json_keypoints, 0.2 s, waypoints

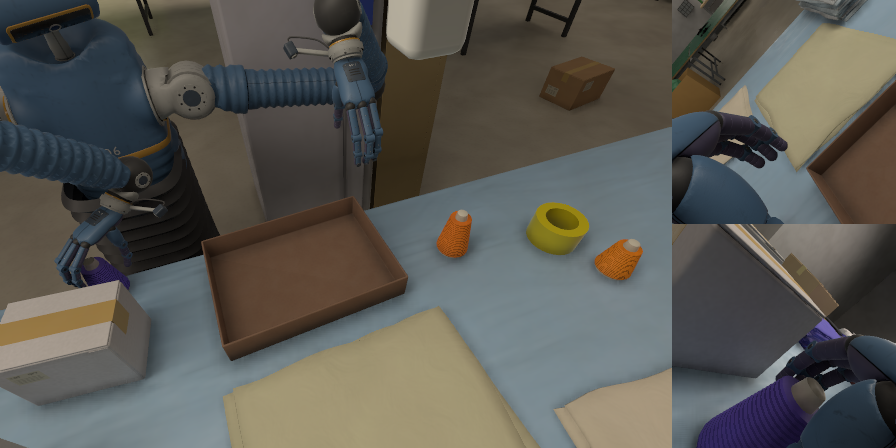R 421 -36 70, 24 -28 -93, 60 -71 37, 95, tips 15 -13 142, 23 96 142, 6 96 142, -10 97 137. L 482 549 323, 0 0 -100, -100 0 0, 116, tips 15 27 139, 23 -111 142, 6 -111 142, -11 -111 137. Camera 1065 318 733, -65 22 -73, 34 94 -2
{"right": {"points": [391.9, -1.9, 181.5, 387.2, 4.9, 48.8, 455.4, -76.5, 91.6], "thumb": [15.2, -13.4, 141.6], "index": [22.9, 95.9, 142.2], "middle": [5.9, 96.5, 142.1], "ring": [-10.4, 97.4, 137.4]}, "left": {"points": [482.7, 548.9, 442.5, 414.3, 548.7, 322.6, 550.5, 548.7, 322.4], "thumb": [15.1, 26.8, 138.8], "index": [23.1, -110.9, 142.2], "middle": [6.1, -110.8, 142.1], "ring": [-10.6, -111.5, 137.5]}}

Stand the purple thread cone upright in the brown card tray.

{"right": {"points": [392.1, -1.6, 180.2, 389.6, 2.5, 48.9, 453.1, -73.3, 88.7], "thumb": [15.2, -10.4, 143.6], "index": [22.9, 88.9, 142.2], "middle": [5.9, 89.5, 142.1], "ring": [-10.4, 90.4, 137.4]}, "left": {"points": [482.8, 548.7, 442.3, 414.6, 548.7, 322.4, 550.8, 548.7, 322.2]}}
